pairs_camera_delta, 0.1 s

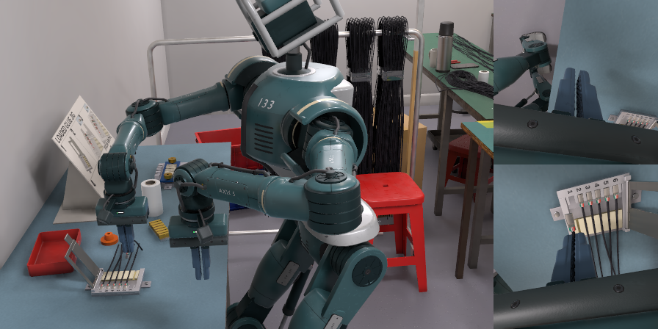R -277 191 1394, 4 89 45, -100 4 1, 2. L -89 217 1200, 5 92 39, -100 5 1, 5. Base. Camera 1598, -4 -92 -39

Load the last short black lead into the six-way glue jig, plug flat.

R: position x=+1 y=+40 z=+20 rotation rx=+0.7 ry=-0.1 rz=+0.1 grip=-2 | L: position x=+0 y=+0 z=+0 grip=+3 | base forward=+0 left=+0 turn_left=+0.0
